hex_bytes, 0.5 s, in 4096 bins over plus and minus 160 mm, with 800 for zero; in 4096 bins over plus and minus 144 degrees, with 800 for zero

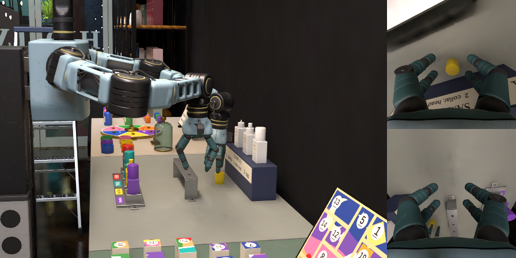R 15 375 1442, 0 100 1, -99 0 -12, 48, tips 18 -32 131, 19 32 131, -19 31 131, -19 -31 131. L 79 461 1736, -8 100 1, 19 0 98, 56, tips 19 36 130, 19 -36 131, -19 -36 131, -19 36 131. Base. Camera 523, 0 19 98, 100 -2 0

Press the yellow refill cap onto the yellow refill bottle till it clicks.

8008008008008008009318008008008008008008008008008008008007D980E9238058027BEA6B8007D58008008418018008418018007BF801800800800
